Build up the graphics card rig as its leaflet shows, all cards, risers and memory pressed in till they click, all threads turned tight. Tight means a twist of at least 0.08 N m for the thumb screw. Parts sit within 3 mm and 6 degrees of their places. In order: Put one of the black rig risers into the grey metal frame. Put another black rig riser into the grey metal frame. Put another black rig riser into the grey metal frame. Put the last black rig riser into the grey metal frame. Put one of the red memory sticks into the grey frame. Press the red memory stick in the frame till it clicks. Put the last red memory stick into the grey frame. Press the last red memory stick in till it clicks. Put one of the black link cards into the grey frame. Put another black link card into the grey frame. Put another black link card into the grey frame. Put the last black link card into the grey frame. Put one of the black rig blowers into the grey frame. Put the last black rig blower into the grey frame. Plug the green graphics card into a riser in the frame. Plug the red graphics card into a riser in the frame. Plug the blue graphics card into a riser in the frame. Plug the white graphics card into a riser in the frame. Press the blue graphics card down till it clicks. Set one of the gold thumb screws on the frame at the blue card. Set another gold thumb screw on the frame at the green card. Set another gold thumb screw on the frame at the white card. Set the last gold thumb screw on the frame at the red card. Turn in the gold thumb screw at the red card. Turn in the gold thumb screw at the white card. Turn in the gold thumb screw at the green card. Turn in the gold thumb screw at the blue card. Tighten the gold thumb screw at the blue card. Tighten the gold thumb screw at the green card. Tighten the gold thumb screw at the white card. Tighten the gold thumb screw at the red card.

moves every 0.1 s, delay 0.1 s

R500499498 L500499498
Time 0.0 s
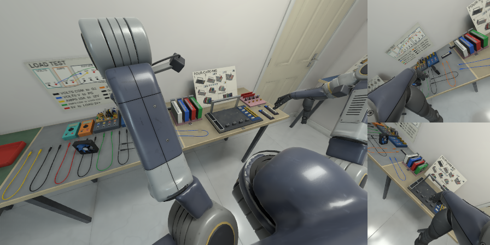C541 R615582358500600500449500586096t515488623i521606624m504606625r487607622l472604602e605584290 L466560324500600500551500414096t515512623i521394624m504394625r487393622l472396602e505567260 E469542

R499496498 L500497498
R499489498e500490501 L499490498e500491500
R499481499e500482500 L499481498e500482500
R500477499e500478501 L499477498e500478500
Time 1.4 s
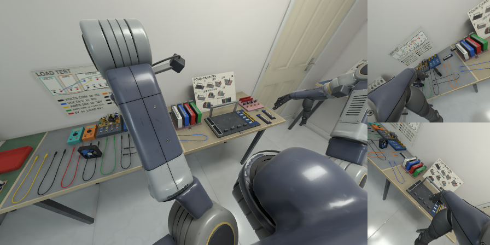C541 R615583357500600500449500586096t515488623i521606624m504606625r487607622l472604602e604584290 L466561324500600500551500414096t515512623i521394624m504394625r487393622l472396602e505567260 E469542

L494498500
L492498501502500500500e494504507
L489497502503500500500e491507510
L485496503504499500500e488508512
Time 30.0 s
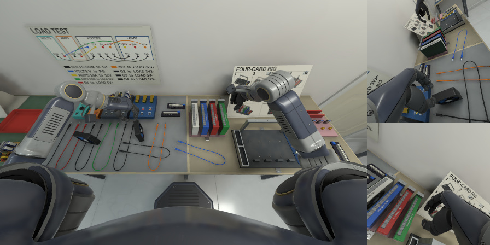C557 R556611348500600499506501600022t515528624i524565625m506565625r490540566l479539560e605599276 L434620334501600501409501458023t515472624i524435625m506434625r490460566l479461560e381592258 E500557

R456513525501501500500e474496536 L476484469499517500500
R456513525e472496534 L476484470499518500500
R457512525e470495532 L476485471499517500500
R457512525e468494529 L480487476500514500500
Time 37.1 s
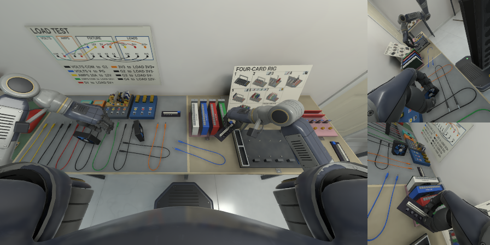C557 R555624324500600501430500572003t515537624i524555625m507555625r490542556l478542551e610603245 L416609313501600500400501500023t515472624i524435625m506434625r490460566l479461560e376584247 E500557

R550515482499481500500
R551516486500482500500t501517494r500501500
R551516489500481500500e507488495
R550516493499481500500e511485505
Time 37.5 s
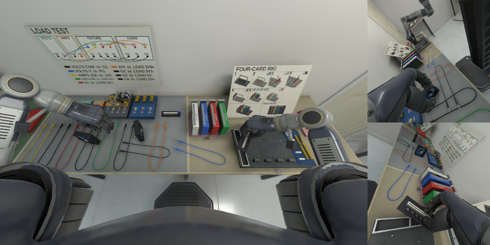C557 R577630316500600500413500549003t515537624i524555625m507555625r490542556l478542551e610601233 L416609313501600500400501500023t515472624i524435625m506434625r490460566l479461560e376584247 E500557

R550515497499481500500e512486513
R549515501500481499500e512486520
R546515504500482499500e512485525
R541516506500484499500e510486528
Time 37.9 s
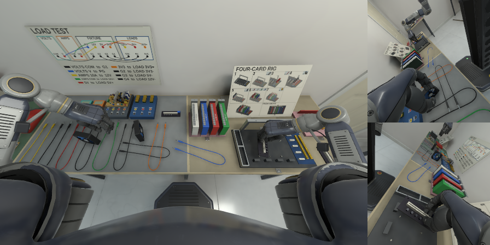C557 R599637314500600500402500522003t515537624i524555625m507555625r490543556l478542551e615595238 L416609313501600500400501500023t515472624i524435625m506434625r490460566l479461560e376584247 E500557

R535517507500487500500e506489528
R523521505500491499500
R511523502
R504515500501499499500
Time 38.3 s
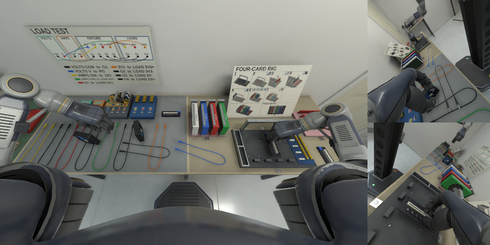C557 R614646317500600499400500502003t515537624i524555625m507555625r490543556l478542551e618591249 L416609313501600500400501500023t515472624i524435625m506434625r490460566l479461560e376584247 E500557

hold
hold
hold
hold
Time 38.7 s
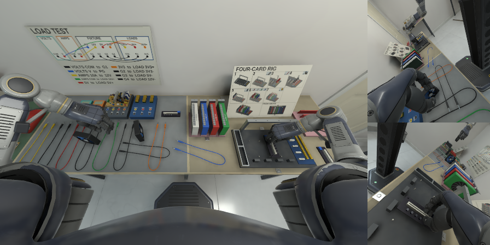C557 R615650317500600500400500501003t515537624i524555625m507555625r490543556l478542551e617592250 L416609313501600500400501500023t515472624i524435625m506434625r490460566l479461560e376584247 E500557

hold
R499499499 L500500499
hold
R499500499
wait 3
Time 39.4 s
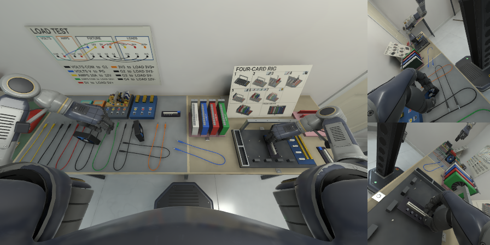C557 R615650317500600500400500501003t515537624i524555625m507555625r490543556l478542551e617592250 L416610313501600500400501500023t515472624i524435625m506434625r490460566l479461560e376584247 E500557

R500502500500498501500
R500504500501497502500
R500504500501498501500
R500502500
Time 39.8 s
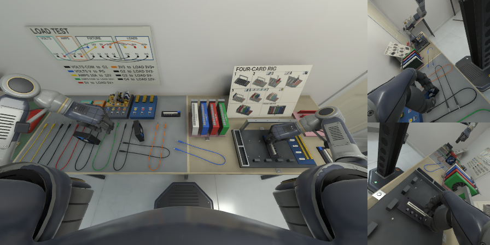C557 R615651318499600501400499499003t515537624i524555625m507555625r490543556l478542551e617592251 L416610313501600500400501500023t515472624i524435625m506434625r490460566l479461560e376584247 E500557

R500502499m498490495
R499502499
R499503499
R500503499
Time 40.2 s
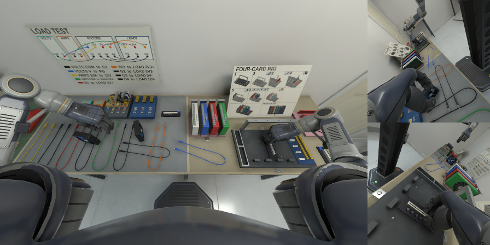C557 R614652318499600501400499498003t515537624i524555625m505555625r490543556l478542551e617593251 L416610313501600500400501500023t515472624i524435625m506434625r490460566l479461560e376584247 E500557

R500502499
hold
hold
hold
R500505499
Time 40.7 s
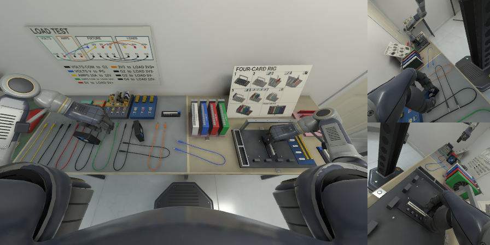C557 R615653318499600501400499498003t515537624i524555625m505555625r490543556l478542551e616593252 L416610313501600500400501500023t515472624i524435625m506434625r490460566l479461560e376584247 E500557

R500510499
R499511500
R499515500
R500515500t502518493m501491496
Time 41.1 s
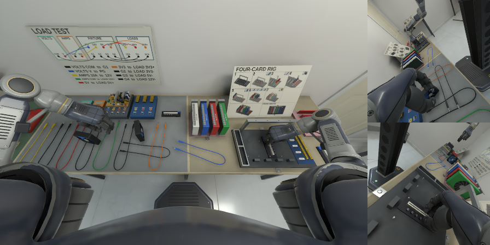C557 R615655318500600501400500498003t515537624i524555625m505555625r490543556l478542551e617594253 L417610313501600500400501500023t515472624i524435625m506434625r490460566l479461560e376584247 E500557

R500514500
R500508500
R500502499e502498499
R500501499
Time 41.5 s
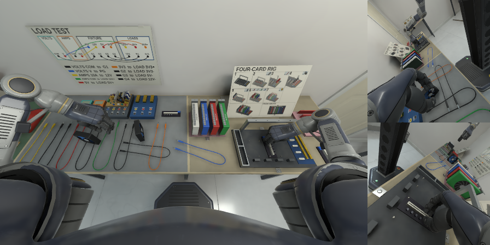C557 R615654318500600501400500498003t516537624i524555625m507554625r490543556l478542551e616594253 L417610313501600500400501500023t515472624i524435625m506434625r490460566l479461560e376584247 E500557

hold
hold
hold
R500500499t501514496i499494498m499493497
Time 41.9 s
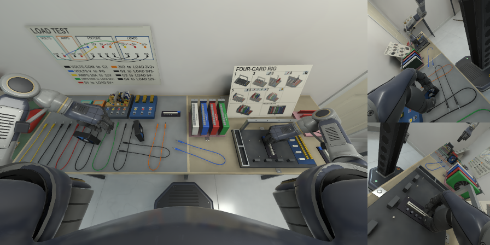C557 R615654318499600501400499498003t516537624i524555625m507555625r490543556l478542551e617593252 L416609313501600500400501500023t515472624i524435625m506434625r490460566l479461560e376584247 E500557

Rt500505499i500498499m499498499
R500499499t500499500i500501500m500501500
R499498499t500498500i500502500m500502500
R498490499t500497500i500503500m501503500
R495480499500501500500t500496500i500504500m500504500
R488473499500505500500t500493499i500507500m500509500r500500503l500499504
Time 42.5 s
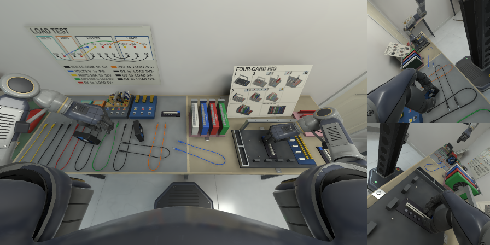C557 R614651318499600501400499498009t516534625i524558625m508557625r490543556l478542551e617592251 L416609313501600500400501500023t515472624i524435625m506434625r490460566l479461560e376584247 E500557

R478470500500508500500t500495500i500506500m499507500r500499504l500499503
R467471501500511500500m499505500r500498507l501498506e499502484
R459474503499514501500r500499504l500500503e498504485
R455479505499516501500i499501500r499501503l500500503e495508488
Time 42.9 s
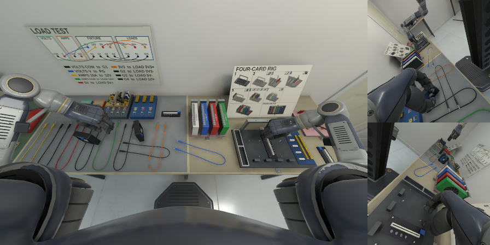C557 R602639319500600501401499512022t516528624i524564625m507565625r490541562l479540556e617592245 L416609313501600500400501500023t515472624i524435625m506434625r490460566l479461560e376584247 E500557

R452484506500516500500t499500500r500500502l500500502e493511491
R451486507500517500500r500500502e493511495
R451486509500517501500e495509500
R452485510500517501500r500499501l500500501e496506506
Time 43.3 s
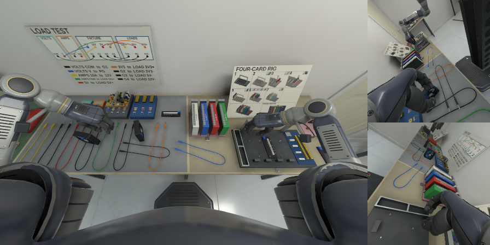C557 R581631322500600500407500537023t515528625i523565625m507565625r490541564l478540558e615596241 L416610313501600500400501500023t515472624i524435625m506434625r490460566l479461560e376584247 E500557

R452486511500517501500r500499501e497505512
R452489513500517501500e498504519
R452492515500517500500r500500501l501499501
R452495516500517500500r500500501
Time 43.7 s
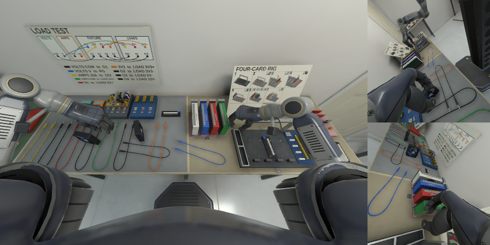C557 R560626328500600500419500559023t515528625i523565625m507565625r490540565l478540559e614598247 L416609313501600500400501500023t515472624i524435625m506434625r490460566l479461560e376584247 E500557

R452498517500517501500
R452500519500517501500
R452500520501516500500
R454500521501516500500
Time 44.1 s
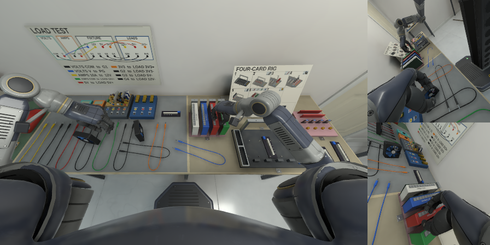C557 R538625337499600500437500578023t515528625i523565625m507565625r490540566l479539560e610600264 L416609313501600500400501500023t515472624i524435625m506434625r490460566l479461560e376584247 E500557

R455500522500517500500
R455499523500517500500e467496550
R455500524500516500500e463493548
R457502526501515500500e459494543
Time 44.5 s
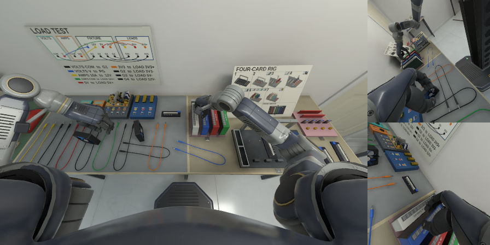C557 R518625347500600500458500591023t515528625i523565625m507565625r490540566l479539560e597601286 L417610313501600500400501500023t515472624i524435625m506434625r490460566l479461560e376584246 E500557

R458505526501515500500e456494537
R461513525500515500500e456496529
R463522524500514500500e457499521
R466526524501513500500e459500516
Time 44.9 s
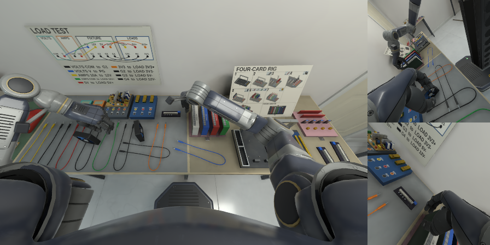C557 R499630358500600499479501598023t515528625i523565625m507565625r490540566l479539560e578598302 L417610313501600500400501500023t515472624i524435625m506434625r490460566l479461560e376584246 E500557

R469526523501512500500e460498513
R473526521500510500500
R478525519500509500500
R487525512501506500500
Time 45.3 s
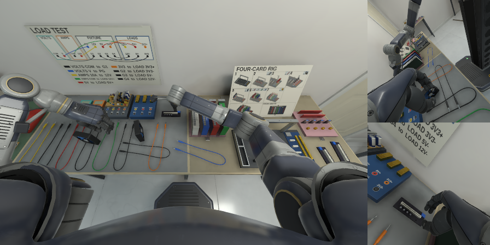C557 R485641368500600499496501600023t515528625i523565625m507565625r490540566l479539560e560597309 L417609313501600500400501500023t515472624i524435625m506434625r490460566l479461560e376584246 E500557

R495523505501503500500
R500515501
hold
hold
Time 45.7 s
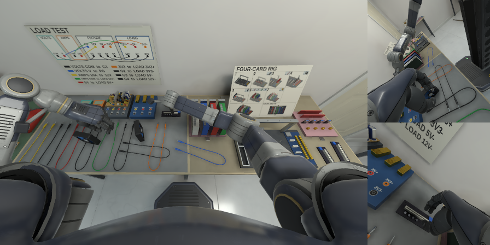C557 R482649371500600500500500600023t515528625i523565625m507565625r490540566l479539560e553598308 L417609313501600500400501500023t515472624i524435625m506434625r490460566l479461560e376584246 E500557

hold
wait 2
R502499499
R503499499
hold
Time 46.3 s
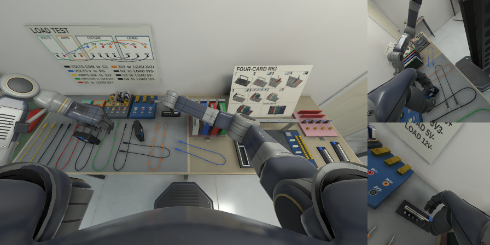C557 R482649371500600500500500600023t515528625i523565625m507565625r490540566l479539560e553598308 L417610313501600500400501500023t515472624i524435625m506434625r490460566l479461560e376584246 E500557

hold
hold
R501507500500500501500
R501515501
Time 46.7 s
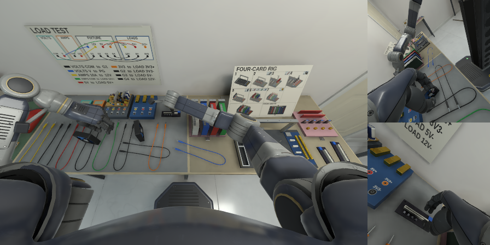C557 R482649371500600500500500600023t515528625i523565625m507565625r490540566l479539560e554598308 L417610313501600500400501500023t515472624i524435625m506434625r490460566l479461560e376584246 E500557

R501517500
R501514499
R501508499
hold
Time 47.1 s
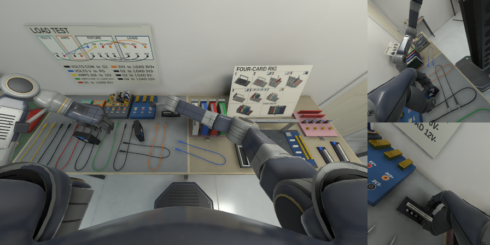C557 R483657371500600500500500600023t515528625i523565625m507565625r490540566l479539560e553601307 L417610313501600500400501500023t515472624i524435625m506434625r490460566l479461560e376584246 E500557

hold
Rt500505500i500497500m500496500
Rt500506500i500496500m500495500
Rm500495500
Rt500506500i500496500m500495500
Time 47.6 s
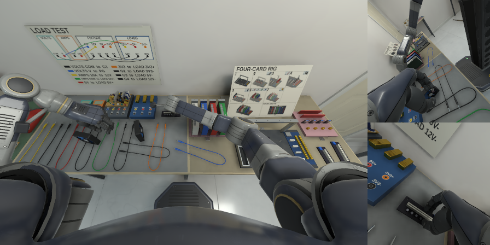C557 R483657372499600500500500600018t515531625i523563625m507562625r490540566l479539560e553601306 L417610313501600500400501500023t515472624i524435625m506434625r490460566l479461560e376584246 E500557

Rt500505500i500496500m500495500
Rt500506500i500496501m500495500
Rt500506499i500496500m500494499
Rt500501499i500495500m500499499
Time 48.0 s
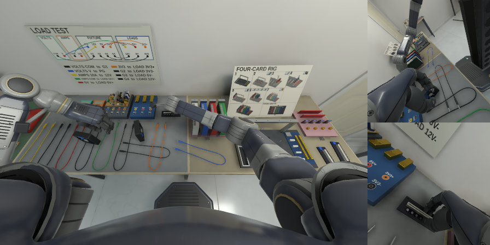C557 R483657372499600500500500600007t515536625i523558625m507557626r490540566l479539560e553601307 L417610313501600500400501500023t515472624i524435625m506434625r490460566l479461560e376584246 E500557

Ri500494499
Rt501506498i500498499m499497499
Rt501514496i499497498m499494498r500500498l500501498
Rt502521493i498494497m499491496r500500497l500500497
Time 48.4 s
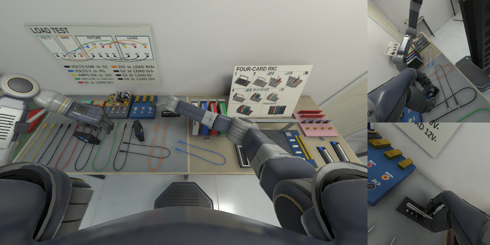C557 R483657372499600500500500600006t515535625i524555626m507556625r490540566l479539560e553601306 L417610313501600500400501500023t515472624i524435625m506434625r490460566l479461560e376584246 E500557

R501498498t502520493i498492497l501500497
R501491498m499490496r500500497l501500497e502495503
R503482496r500500497e506493504
R508470490500498500500l500500498e514494503
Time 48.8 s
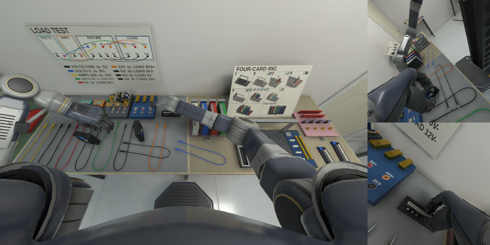C557 R483655371499600500500500600003t515538624i523556625m506555625r490540563l479539557e553600307 L417610313501600500400501500023t515472624i524435625m506434625r490460566l479461560e376584246 E500557

R513460484500495500500m500491495r500500497l500500498e521495502
R515454481500494500500e523493502
R517453479500494500500r500500497l500501498e522492502
R520458474499493500500e525494499
